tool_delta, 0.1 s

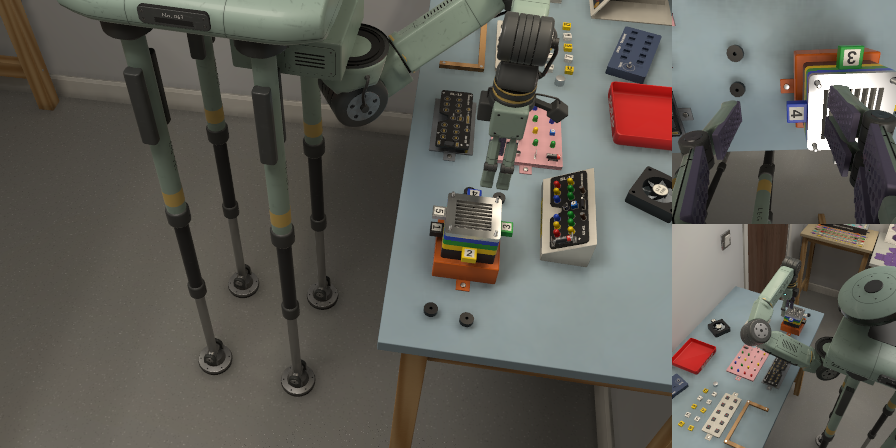R 263 856 848, 1 100 0, -21 0 -98, 68. Base. Camera 1025, 0 77 64, 100 0 0

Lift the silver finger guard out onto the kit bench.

R482551515500500497534 B500500500
